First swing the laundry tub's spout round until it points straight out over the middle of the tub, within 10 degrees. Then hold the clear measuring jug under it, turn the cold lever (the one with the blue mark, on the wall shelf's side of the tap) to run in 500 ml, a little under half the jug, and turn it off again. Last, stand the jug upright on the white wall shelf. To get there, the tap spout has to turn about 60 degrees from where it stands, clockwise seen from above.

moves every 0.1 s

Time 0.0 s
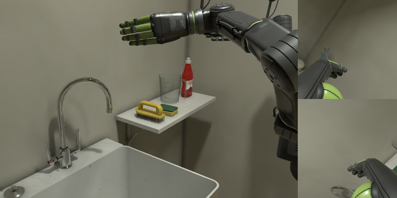C519 R560532527409511460461508592096t515488623i521606624m504606625r487607622l472604602e638551588 L492522464426522564566502575096t515512623i521394624m504394625r487393622l472396602e563529382

R502499500 L502499500
Rt507504501i500503499m500501500
Rt537527501i501509496m500509499r500504499
Rt557557487i503525486m500522495r499513495l497504497
Rt548581466i505530479m500538483r497528485l494509493
Rt508585454i504527478m500534480r496530480l490516486
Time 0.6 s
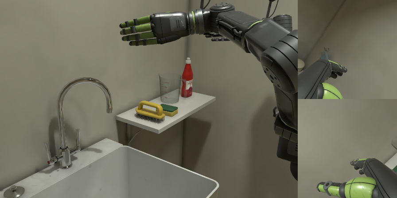C519 R560532527409511460461508592072t575543611i524628612m504632619r486622615l469607601e638551588 L492522464427522564566502575096t515512623i521394624m504394625r487393622l472396602e563529382

Rt485559465i503515485m501520484r496520485l491516485
Ri501505495m501508492r498509492l495507493
Rt489509496i500499501l498501498
Rt497502499i499482510m500490508r500496503l499500499
Rt502498502i498459510m500463517r502476513l501492505
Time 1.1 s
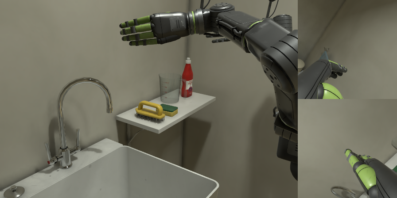C519 R560532527409511460461508592025t559602576i526634607m505650605r483642601l462617592e638551588 L492522464427522564566502575096t515512623i521394624m504394625r487393622l472396602e563529382

Rt501497503i497450500m500446510r503453513l504473508
Rt501497503i498464492m500449498r503450503l506458502
Rt502498501m500471493r502465494l505465495
Rt504498500i500495497m500488496
Rt503498501m500496498r500494496
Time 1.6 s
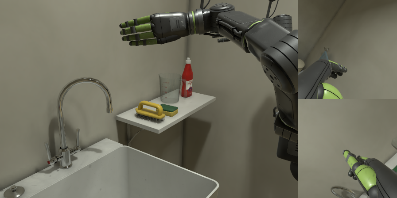C519 R560532527409511460461508592000t563598579i523581606m505586612r487581608l468571594e638551588 L492522464427522564566502575096t515512623i521394624m504394625r487393622l472396602e563529382

Rt501498501r500497498l500497497
R500502501498500499500t501498501l500498497 L501500499501500499500
R498506503496499496500t500499500 L500502498503501497500
R495511505493498493500 L498505496506502495500
R493515507490497491500 L497508494508503493500
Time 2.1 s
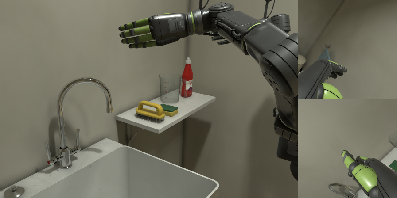C519 R559534528410513458460514591000t564596580i523581605m505584611r487579606l468569591e638553589 L491523464428522566567498574096t515512623i521394624m504394625r487393622l472396602e562531380

R492519507488496490500 L496509494509504491500
R492520506487496489500 L497509495510504491500
R494519505487496489500 L498508496510504491500
R495519505486496489500 L499508497511505491500
R496519504486496489500 L500507498511505491500
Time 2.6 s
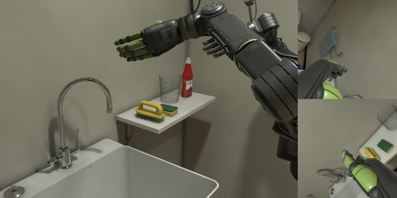C519 R554547531418520447460546579000t564596580i523581605m505584611r487579606l468569591e637562592 L489529461438520576570470565096t515512623i521394624m504394625r487393622l472396602e558541375

R497518503486496490500 L500506498511504492500
R499517503485496490500 L500505499511504492500
R499516502485495490500 L500505500512505492500
R500514501485495491500 L501504501512505492500
R501513501485496491500 L502503501512505492500
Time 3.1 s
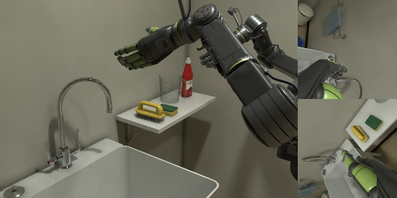C519 R553556531427518434466573559000t564596580i523581605m505584611r487579606l468569591e638571594 L488533461448511585568446549096t515512623i521394624m504394625r487393622l472396602e554551372

R501512501485496491500 L502502501512505493500
R502511500485496492500 L502501501512505493500
R502511499484496492500 L501501502512505493500
R502510500484496492500 L501500503512504494500
R503507500484496492500 L502499503512504494500
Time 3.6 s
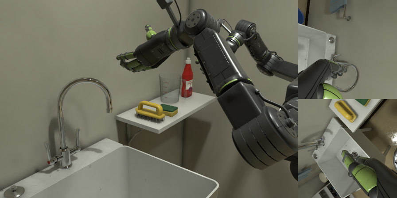C519 R553563530434508425476592531000t564596580i523581605m505584611r487579606l468569591e638580594 L488534462456496590563428528096t515512623i521394624m504394625r487393622l472396602e551561371

R504506500484496492500 L502498502512505493500
R504505500484496493500 L502497502512505493500
R504503501484496493500 L502497503513505494500
R504502501483497493500 L502496503513505494500
R504501501483497494500 L501496502513504494500
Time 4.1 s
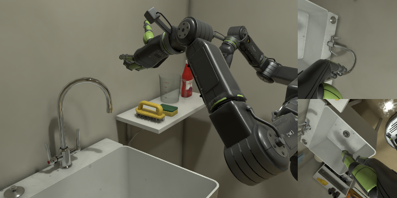C519 R554565530440493420489599499000t564596580i523581605m505584611r487579606l468569591e639588594 L488532463463479591555416503096t515512623i521394624m504394625r487393622l472396602e548569371

R504501502484496494500 L502495502513504494500
R504499503483496494500 L502495503512504494500
R505498503483497494500 L501494502512504494500
R505497504483497494500 L500494502513505494500
R504496505483497494500 L500493502513505494500
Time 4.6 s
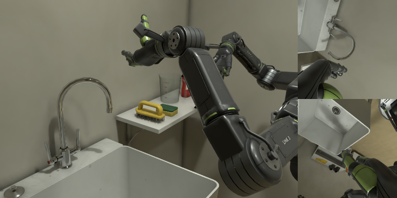C519 R556564532443474422503594467000t564596580i523581605m505584611r487579606l468569591e640597593 L488529464467461586544413478096t515512623i521394624m504394625r487393622l472396602e546576371

R504495506483497495500 L500493502513504493500
R504496505488497497500 L501495501509503495500
R503497503494499499500 L502497500504501498500
R502499500 L502498500
R502499499500500500500
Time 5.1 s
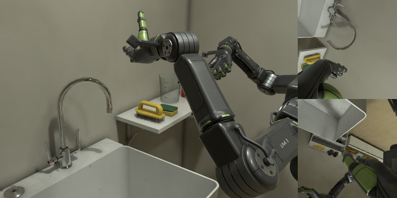C519 R557562534444463426509586450000t564596580i523581605m505584611r487579606l468569591e641602592 L487527464467452581536414464096t515512623i521394624m504394625r487393622l472396602e545578372

hold
hold
hold
R503499500 L504498501
hold
hold
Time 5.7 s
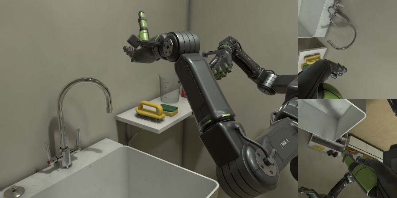C519 R557562534444464426509587451000t564596580i523581605m505584611r487579606l468569591e641602592 L488527465467452582536414464096t515512623i521394624m504394625r487393622l472396602e545578372

hold
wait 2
L502498501
L503497501502501500500
L503496501503502500500
L504495502504502500500
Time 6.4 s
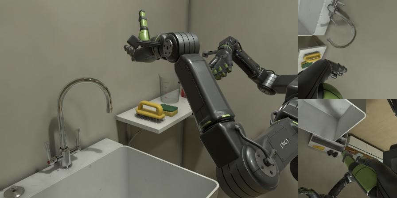C519 R557562534444464426509587451000t564596580i523581605m505584611r487579606l468569591e641602592 L488526465468450581536415462096t515512623i521394624m504394625r487393622l472396602e545579372

L504494502505502499500
L505492503507503498500
L505491503508504498500
Re500501500 L505490503509504498500e497505502
L505488503511504498500e496506503
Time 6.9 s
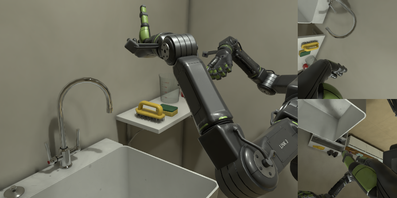C519 R557562534444464426509587451000t564596580i523581605m505584611r487579606l468569591e641602592 L490522466471441575530420449096t515512623i521394624m504394625r487393622l472396602e545580372

Re500501500 L506485504512505498500e497504503
L506487504512506497500e496504503
L507484503513506497500e495504503
L506484503513506496500e494504504
L506482503514506496500e493504505
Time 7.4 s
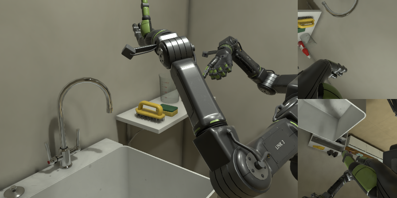C519 R557562534444464426509587451000t564596580i523581605m505584611r487579606l468569591e641601592 L492514467474426562519434428096t515512623i521394624m504394625r487393622l472396602e543582374

Re500500501 L505482503515506495500e494503506
L504481502516506495500e492502506
L504480502515506495500e492501506
L503481503515507493500e491500508
Re500501500 L499481504518508490500e490500511
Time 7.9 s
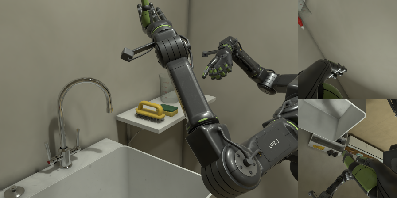C519 R557562534444464426509587451000t564596580i523581605m505584611r487579606l468569591e641601592 L493504468472414543506454411096t515512623i521394624m504394625r487393622l472396602e539582378

Re499501500 L491483508522511483500e485500517
L482486514524515476500e480500524
L474493522523517471500
L471500528520516468500
Re500501501 L472507535516514467500e481494531
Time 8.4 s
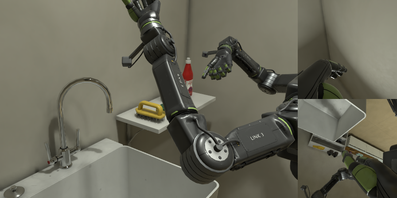C519 R557562534444464426509587451000t564596580i523581605m505584611r487579606l468569591e642601592 L479499476438423515470505405096t515512623i521394624m504394625r487393622l472396602e529581391

L476511540513513467500
L480518546508512467500
L485521549505510468500
L490525551502508469500
L496528550498507471500
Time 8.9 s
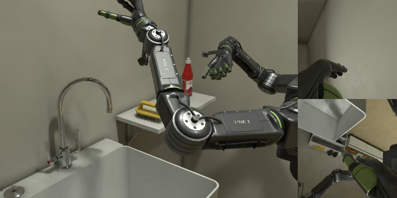C519 R557562534444464426509587451000t564596580i523581605m505584611r487579606l468569591e642601593 L466512502407470521467541415096t515512623i521394624m504394625r487393622l472396602e521574408

L502530548495506473500
L507531544493505475500
L509532538492503477500
L510533532491502479500e500482522
L510532526490501481500e502481517
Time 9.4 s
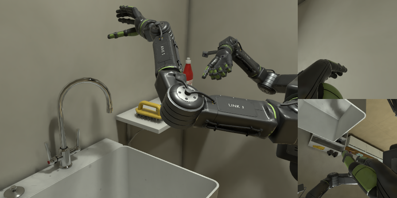C519 R557562534444464426509587451000t564596580i523581605m505584611r487579606l468569591e642601593 L468532525406518529481543412096t515512623i521394624m504394625r487393622l472396602e520564422

L510530519490500483500e503483515
L509528514490499485500e503486513
L508525509491498488500e503487512
L507521506492498490500e503488509
L506518503493498491500e503491508
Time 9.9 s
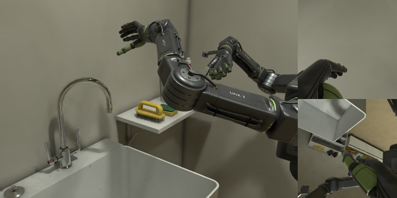C519 R558562534444464426509587451000t564596580i523581605m505584611r487579606l468569591e642601593 L473549533414547521493530405096t515512623i521394624m504394625r487393622l472396602e522556428

L505512501495499493500e502493507
L504509500496499495500e501496506
L503504500e501497504
L502501500499500499500
hold
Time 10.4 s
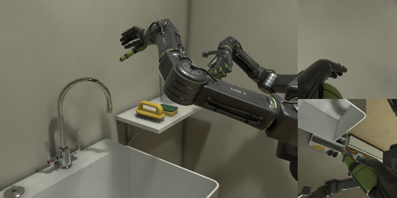C519 R557562534444464426509587451000t564596580i523581605m505584611r487579606l468569591e642601593 L474553533418555516497524403096t515512623i521394624m504394625r487393622l472396602e522553430

hold
L501499499
hold
hold
L500499498
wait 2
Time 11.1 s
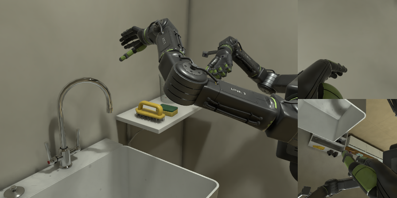C519 R558562534444464426509587451000t564596580i523581605m505584611r487579606l468569591e642601593 L474553533418555516497524403096t515512623i521394624m504394625r487393622l472396602e522553430

hold
R503501499498498497500
R504504498495497493500
R506507496491495489500
R508508494487492486500
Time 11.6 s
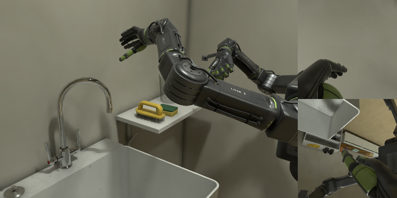C519 R559564533443464426520581445000t564596580i523581605m505584611r487579606l468569591e642603592 L474553533418555516497524403096t515512623i521394624m504394625r487393622l472396602e522553430

R510508494484490483500
R513509495482488480500
R515507496481486480500
R516505497481485481500
R517502500481483483500
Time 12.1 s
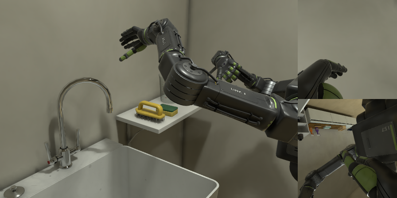C519 R566568531447459426559545433000t564596580i523581605m505584611r487579606l468569591e641611589 L474553533418555516497524403096t515512623i521394624m504394625r487393622l472396602e522553430

R518499502481482484500
R519497506480482485500
R519496509480482487500
R520494513479481490500
R520492518478480492500
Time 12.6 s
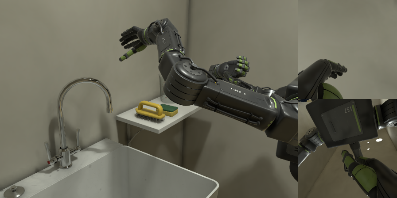C519 R575566535458446427585505447000t564596580i523581605m505584611r487579606l468569591e641620584 L474553533418555516497524403096t515512623i521394624m504394625r487393622l472396602e522553430

R519492523477480494500
R519492527477481495500
R518492532476482498500
R517493537474483501500
R516495541473484502500
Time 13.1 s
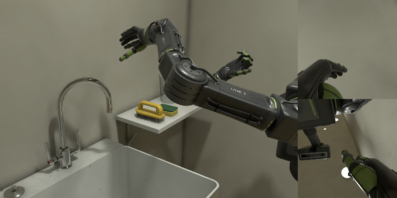C519 R587561554478417449598481489000t564596580i523581605m505584611r487579606l468569591e640630577 L474553533418555516497524403096t515512623i521394624m504394625r487393622l472396602e522553430

R515496545472485503500
R512498547471488505500e494512485
R510501549471490505500
R507502550470491505500
R504504550470492504500
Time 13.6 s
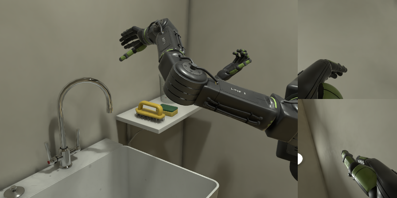C519 R593561580491401490598489518000t564596580i523581605m505584611r487579606l468569591e638637569 L474553533418555516497524403096t515512623i521394624m504394625r487393622l472396602e522553430

R501505549470493503500
R498507548469494502500
R494507547468495500500e486502489
R490506545469494498500e490496498
R486504542470493495500e492491505
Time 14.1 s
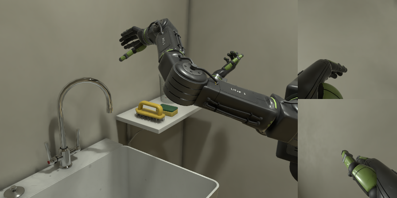C519 R590567611491414550594509532000t564596580i523581605m505584611r487579606l468569591e632639563 L474553533418555516497524403096t515512623i521394624m504394625r487393622l472396602e522553430

R481502538470493492500e491490506
R477499533472491489500e490488508
R472496528474489487500e489486508
R468492522477488484500e486486506
R466488516480486482500e487484507
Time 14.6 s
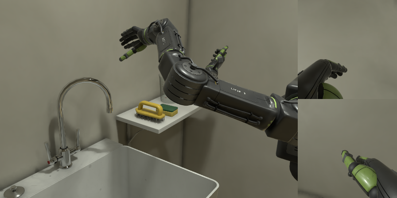C519 R575569631465453581589509544000t564596580i523581605m505584611r487579606l468569591e627633567 L474553533418555516497524403096t515512623i521394624m504394625r487393622l472396602e522553430

R469485508484485482500e491482512
R473483503489487483500e494481513
R480485500493490486500
R489488498497493491500
R496494498499496496500
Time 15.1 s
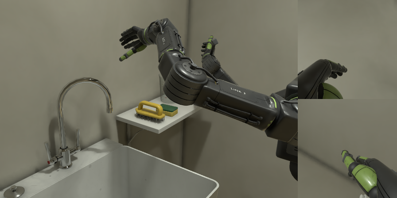C519 R560564633439482577579497561000t564596580i523581605m505584611r487579606l468569591e623625571 L474553533418555516497524403096t515512623i521394624m504394625r487393622l472396602e522553430

R500497499
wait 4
R501498499
hold
hold
hold
R502500500 L502500499
R502504500e500504501 L502504499e500506502
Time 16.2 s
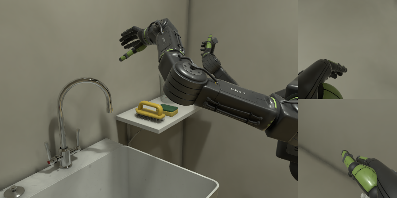C519 R559564633438483577578496562000t564596580i523581605m505584611r487579606l468569591e623625571 L474554533418555516497524403096t515512623i521394624m504394625r487393622l472396602e522553430

R501509499e499510501 L501510499e500512502
R501514499e499516500 L501515500e500517502
R501519500e499519499 L501518500e500520502
R501524500e501523499 L501523499e499523501
R501525499e501523499 L501525499e499524501
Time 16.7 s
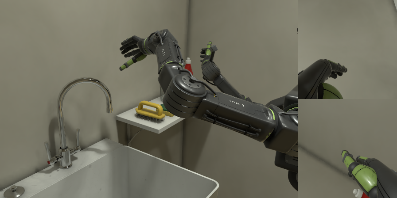C519 R559574633438483577578496562000t564596580i523581605m505584611r487579606l468569591e624634571 L474564533418555516497524403096t515512623i521394624m504394625r487393622l472396602e522563430

R502521499e500521500 L501521500e499522501
R502519500e500520500 L502518500e500520502
R502519500e499520500 L502518499e500520502
R501519500e499520500 L502520499e500521501
R501519499e499520500 L501520499e500521501
